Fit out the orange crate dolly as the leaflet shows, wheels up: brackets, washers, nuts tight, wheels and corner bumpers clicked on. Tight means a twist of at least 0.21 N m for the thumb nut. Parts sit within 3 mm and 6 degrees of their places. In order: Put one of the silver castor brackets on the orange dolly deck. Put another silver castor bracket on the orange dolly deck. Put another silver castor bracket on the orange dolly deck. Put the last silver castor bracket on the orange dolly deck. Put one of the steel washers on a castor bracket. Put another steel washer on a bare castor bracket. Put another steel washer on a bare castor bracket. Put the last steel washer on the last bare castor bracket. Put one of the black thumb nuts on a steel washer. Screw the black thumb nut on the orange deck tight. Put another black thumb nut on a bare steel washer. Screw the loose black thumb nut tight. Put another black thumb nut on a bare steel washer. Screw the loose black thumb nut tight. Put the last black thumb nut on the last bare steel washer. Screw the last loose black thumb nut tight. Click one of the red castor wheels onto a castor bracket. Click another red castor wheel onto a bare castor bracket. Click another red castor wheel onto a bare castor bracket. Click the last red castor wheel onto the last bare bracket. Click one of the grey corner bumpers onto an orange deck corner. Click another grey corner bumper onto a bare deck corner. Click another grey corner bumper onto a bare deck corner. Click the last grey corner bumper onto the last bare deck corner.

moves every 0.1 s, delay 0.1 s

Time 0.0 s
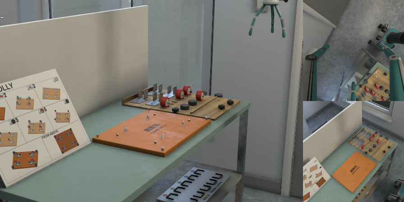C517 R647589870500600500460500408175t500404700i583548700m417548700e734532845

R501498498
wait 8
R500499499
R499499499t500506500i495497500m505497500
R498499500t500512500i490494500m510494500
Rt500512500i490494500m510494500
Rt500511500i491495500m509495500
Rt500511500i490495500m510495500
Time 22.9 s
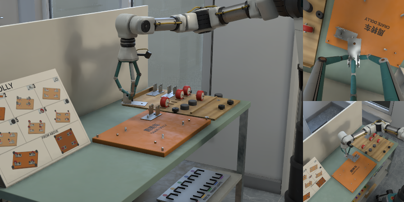C517 R476633720501600502444502417020t500477699i520515699m498501693e555562769

R489497422500448498500
R490498422500447498500i486478493
R490498422499447499500e473495440
R490499423499448499500
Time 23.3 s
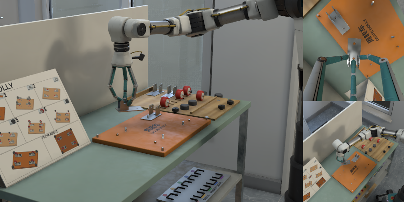C517 R472633695503600503498503400020t500477699i520514699m498501693e545563751

R491506431499454499500
R493515442500461499500
R495522461500474500500
R498525478500485500500
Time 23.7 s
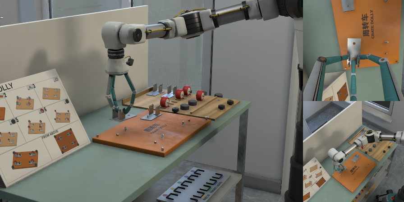C517 R469636673503600503546501411020t500477699i520514699m498501693e539562732

R500518492
hold
Ri486478493
hold
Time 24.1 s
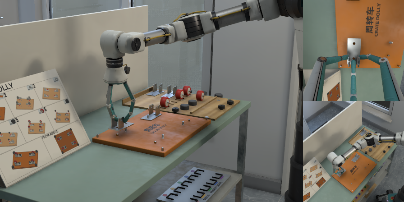C517 R469642670503600503554501416020t500477699i520514699m498501693e538564726

hold
hold
R502498499
hold
hold
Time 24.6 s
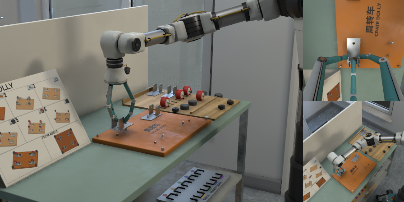C517 R469643670503600503554501416020t500477699i521513699m498501693e539564726

R501500501
R500502502501501500500
R500502502
hold
R501502500
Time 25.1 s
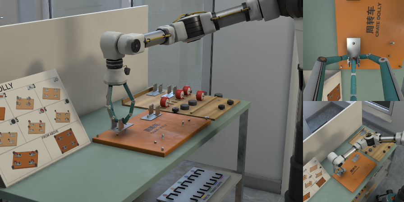C517 R468644670503600504553502415020t500477699i521513699m498501693e539565726

R502505499
R502508499
R502509499
R501511500
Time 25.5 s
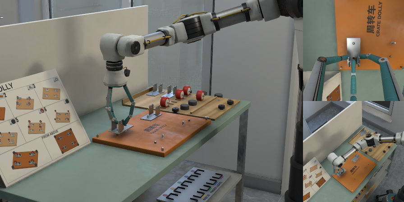C517 R468645670503600504553502415020t500477699i521513699m498501693e539565725

R502511500
R502508500
R502504499
hold
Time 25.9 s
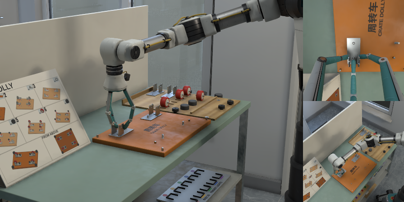C517 R468649671503600504553502415020t500477699i521513699m498501693e539567724

hold
Rt500511497i487487494
Rt500504499i496494498
Rt500499500i501500500m499500500
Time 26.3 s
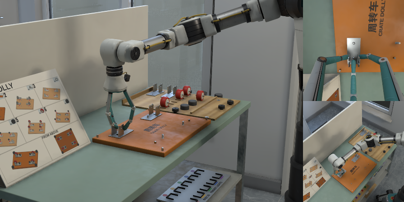C517 R468650671503600504553502415021t500477699i521514699m498501693e539567724

Rt500499500i501500500m499501500
Rt500498500i502500500m498501500
Rt500498500i502500500m497502500
Rt500494500i505502500m492505502
Rt500491500i508504500m480512504
Rt500494500i505503500m480512505
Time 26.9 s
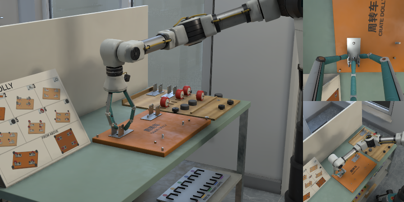C517 R468650670503600504553502415030t500472699i525515699m494503694e539567724

Rt500498500i501500500m485508504
R501497500m493504502
R501486500
R502474502500501500500m498501500
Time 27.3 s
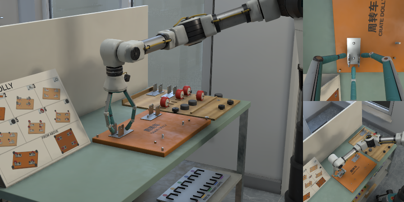C517 R468650671503600504553502415053t500466699i530517699m473515699e539567724

R505465515500508500500
R510464531501517501500t500501500i499499500e502487537
R514473550501527501500t500504499i494496499m506497499
R517483564501535502500t500501500i499499500m501500500
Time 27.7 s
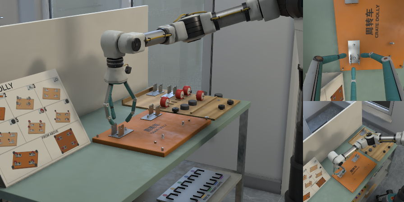C517 R469641674503600504547502412054t500466699i529517699m471516699e539564730

R519493573500539501500t500505500i494496499m506496499
R520497576500541501500t500499501i502502501m497501501
R520498576500541501500
R521498576501542501500
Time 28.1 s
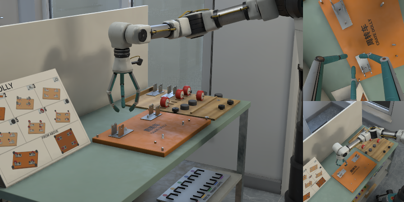C517 R474638696502600503509503400044t500471699i524514699m476514699e545564751

R521498576501542501500e532493555
R521498576501542501500e535490553
R520498576501542501500e535488549
R520498577501542501500
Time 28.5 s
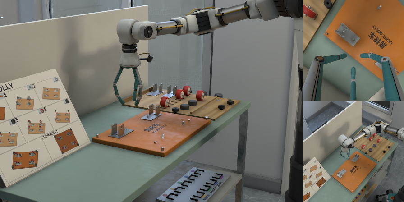C517 R479638721502600503463503407051t500468700i527516700m472516700e555563770

R520498576500542501500
R521498577500542501500
R521498576500541501500
R520498576501541501500
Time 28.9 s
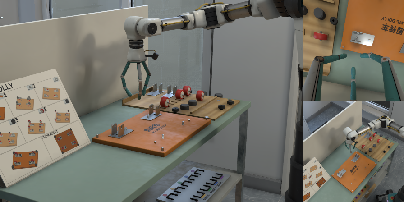C517 R485638746502600502425503434051t500468700i527516700m472516700e567558784

R520498576501541501500
R520498576501542501500
R520498577500542501500
R520497577500542501500
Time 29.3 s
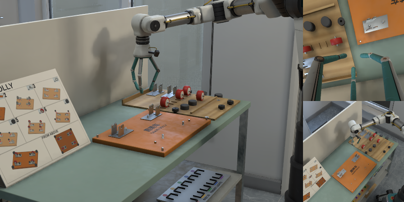C517 R490638770502600502403502474051t500468700i527516700m472516700e578553794

R520497577500542501500
R521498577501542501500
R520498576501542501500
R521498576500541501500
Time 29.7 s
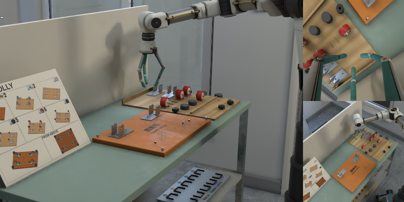C517 R496638795501600500402501521051t500468700i527516700m472516700e586546800

R520497576500541501500
R521499576500541501500
R519503570500539501500
R517509562501534501500
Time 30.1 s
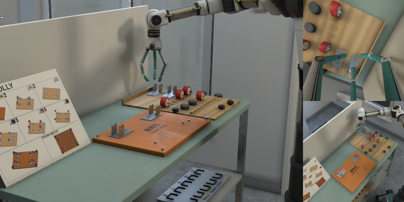C517 R501638820501600499421501562051t500468700i527516700m472516700e590543803

R513516543501524500500
R509521525501514500500
R505517510
R503509503501503500500
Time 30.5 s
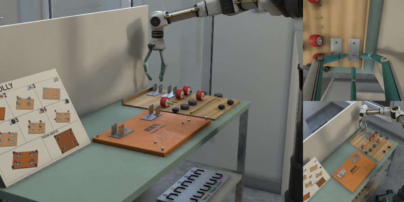C517 R505642837500600499444501583051t500468700i527516700m472516700e588546802

hold
hold
hold
hold
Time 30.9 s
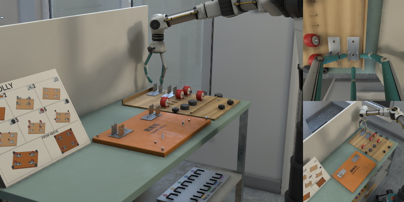C517 R505645838501600500446501584051t500468700i527516700m472516700e588547801

hold
R503505498500500501500
R503512498e492506495
R504517498e493508494
R502516498
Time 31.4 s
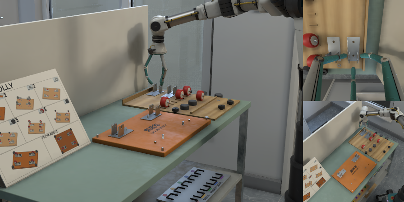C517 R505648838500600500446500584051t500468700i527516700m472516700e588547801

R502511498
Rt500503500i497498500m503499500
Rt500509500i492495500m508496500
Rt500512500i489493500m511494500
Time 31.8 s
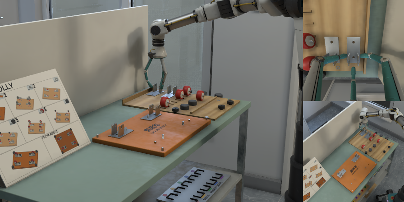C517 R505652838500600500446500584047t500470700i526515700m474515700e586549800

Rt500503499i496497499m504498499
Rt500507497i489493496m508495497
Rt500513495i482487492m514492494
Rt500516495i481486492m516491494
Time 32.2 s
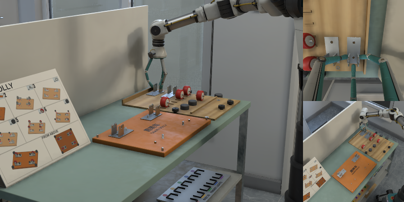C517 R505652838500600500446500584032t500475699i520514699m485509697e586549800

Rt500517496i482483493m512493496
R502495499i486480494m505497499
R502485499t500516496i488478494
R502472498i488477493
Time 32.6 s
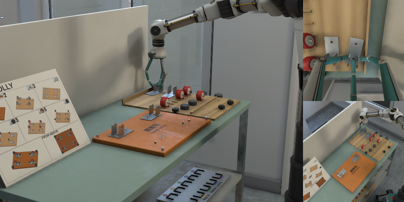C517 R505652838500600500446500584018t500477699i515517699m499501693e586549800

R502458492501497501500
R502450484501493500500i488476493
R501454466500484500500
R500463449500476500500
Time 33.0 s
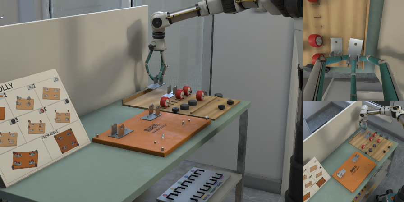C517 R505640835500600500443499582018t500477699i516516699m499501693e590543803

R499477435500469500500i488476493
R500487426500465500500
R500493422500463499500i488475493
R500496420500462499500
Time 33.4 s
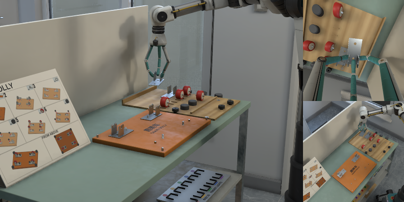C517 R505633815500600501419499559019t500477699i517515699m499501693e595537805

R500497420499462499500
R499498420499462499500
R499498420499462499500
R499498420500462499500
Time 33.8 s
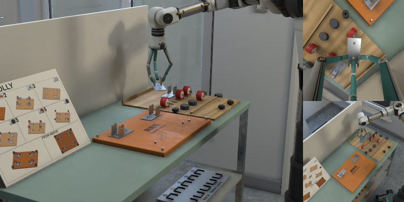C517 R505633790500600501402500520019t500477699i519514700m499501693e595538805

R499498420500462500500
R500498420500462500500
R500498420499462499500e473521485
R499498420499462499500e469524481
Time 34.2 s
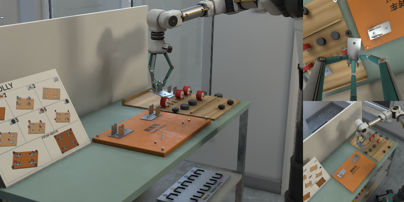C517 R505633765500600502402501478019t500477699i519514700m499501693e589544802

R499498420499462499500t499516496e467524478
R499498420499462499500t499516495i486476491
R500498420500462499500
R500498420500462499500
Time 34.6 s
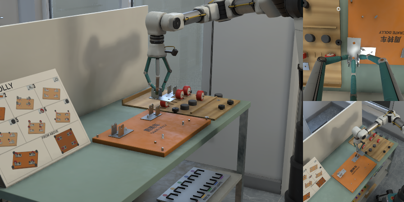C517 R505633739501600501420502440020t500477699i520513700m499501693e578552795

R499497420500461499500
R499497420500462499500
R499497420499462499500
R499498420499462499500
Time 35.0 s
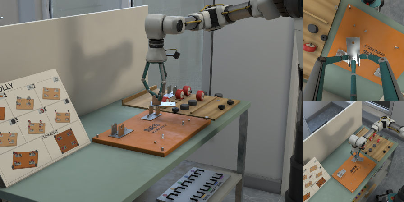C517 R504633714502600502452503412020t500477699i522513700m499501693e566561783

R499498420499462499500t499516496i482478491e463514448
R500498420500462499500e464511445
R499498420500462499500e466509442
R500498420500462499500e468506439
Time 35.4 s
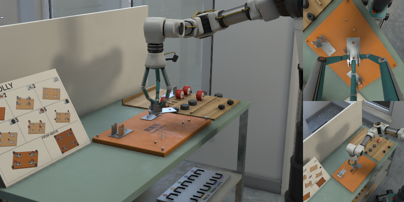C517 R504633689502600502493503400020t500477699i521513700m499501693e554566766

R500498421500462499500
R500499422499462499500
R500506430499466499500
R500515442499472499500
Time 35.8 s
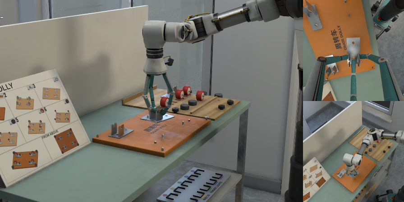C517 R504633664503600503534502406020t500477699i521513700m499501693e544568745

R500522461500481500500
R501525479
R502519491
hold
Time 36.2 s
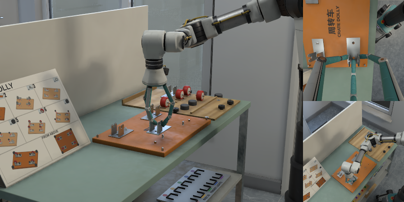C517 R504640651503600504553502415020t500477699i521513700m499501693e542571732

hold
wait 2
R501498500
hold
hold
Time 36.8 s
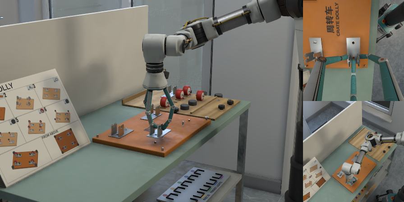C517 R504642651502600504553502415020t500477699i521513700m499501693e542572731

R500501501500501499500t499515496i481478491
R499503502501502499500
R499503502
R500502500
R501503499
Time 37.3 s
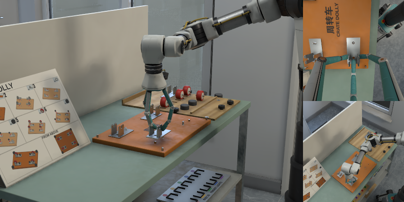C517 R504643652503600504552502415020t500477699i521513700m499501693e542572731

R501506499
R501508499
R501510499
R502511499
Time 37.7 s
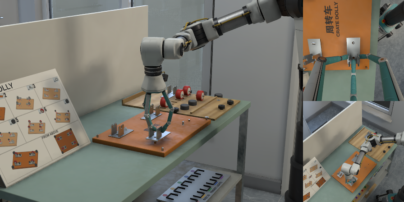C517 R503645652503600504552502415020t500477699i521513700m499501693e543573731

R502512500500500500500
hold
R501504500
R501500499
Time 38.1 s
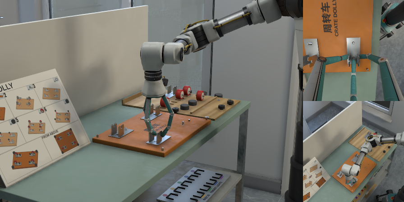C517 R504649652504600504552502415020t500477699i521513700m499501693e543575730

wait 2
Rt500508498i490489496
Rt500501500i500500501
Rt500499500i501500500m499501500
Rt500498500i501500500m498501500
Ri501500499m497501500
Rt500498500i502501500m497502501
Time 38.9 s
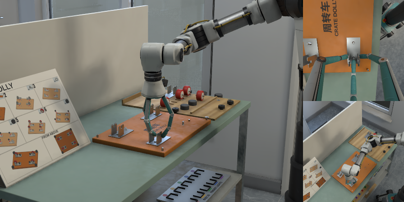C517 R503650652504600504552502415024t500474699i523514700m498501693e543575730

Rt500491500i507503499m485509503
Rt500490500m479512505
Rt500494500i503501499m481511504
Rt500501500m489506503
